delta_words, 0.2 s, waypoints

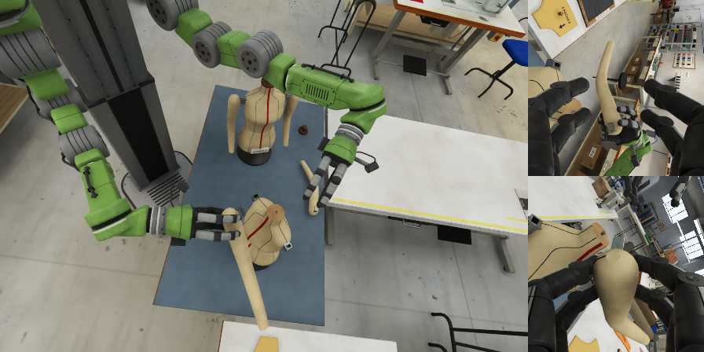R 16 592 188, 98 20 7, 21 -85 -49, 27, tips 19 -21 145, 18 22 145, -18 25 145, -18 -25 146. L 196 517 233, -43 43 -80, -26 -90 -35, 55, tips 19 36 146, 18 -36 146, -18 -36 147, -18 36 146. Base. Camera 1049, 13 87 47, 99 -15 0

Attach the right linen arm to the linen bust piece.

R right 2 down 1 near 1 close 14t499530485i500457476m500453473r500547473 L right 1 down 1 near 1 tipaway 0 open 1i500500500m500499499r500501500 B448535474
